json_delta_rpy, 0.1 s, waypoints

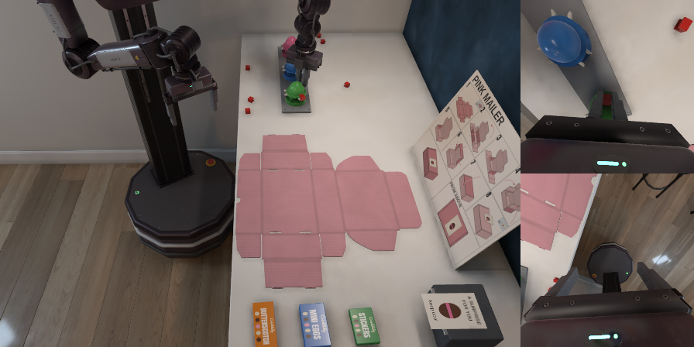R 375 1 985, 0 0 -100, 0 -100 0, 110. L 269 440 859, 0 -1 -100, 86 50 0, 15. Base. Camera 1199 -262 1698, -57 33 -75, 50 86 -1

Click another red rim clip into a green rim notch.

{"right": {"position": {"x": 0.0, "y": 0.3, "z": 0.2}, "rotation": {"roll": 0.1, "pitch": -0.1, "yaw": 0.0}}, "left": {"position": {"x": -0.6, "y": 2.2, "z": 0.1}, "rotation": {"roll": 0.3, "pitch": 0.2, "yaw": -0.1}, "grip": 0.21}, "base": {"forward": 0.0, "left": -0.1, "turn_left": -0.1}}
